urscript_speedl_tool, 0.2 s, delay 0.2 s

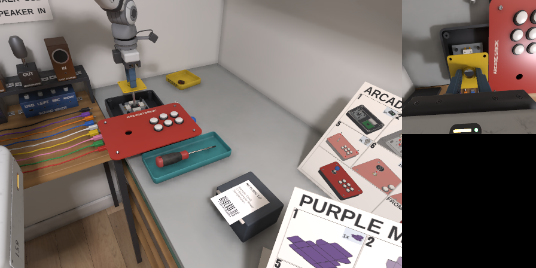R -216 422 781, 0 100 0, 48 0 -88, 29. Base. Camera 554, 4 63 77, 100 -6 0

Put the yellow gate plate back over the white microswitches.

speedl(in_tool([0.000, 0.000, 0.023, 0.00, 0.00, 0.00]), a=5)
rq_move(255)
set_base([0.000, 0.000, 0.00])
